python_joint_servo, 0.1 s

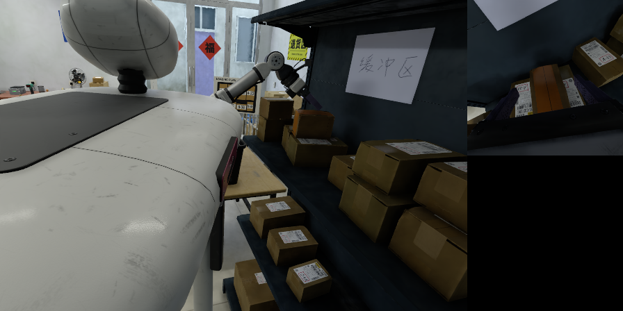R joints -2 109 56 69 75 78 7, 695 -450 736, 7 -76 -64, -100 -10 0, 110. Torso joints 676. Base. Camera -288 -252 901, 92 10 -39, 13 -99 5
arm.servo_j([-0.044, 1.901, 0.976, 1.212, 1.301, 1.360, 0.119])
arm.gripper.move(0.110)
torso.move(0.676)
base.move(0.000, 0.000, 0.000)

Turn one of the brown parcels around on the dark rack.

arm.servo_j([-0.050, 1.870, 0.996, 1.253, 1.317, 1.327, 0.107])
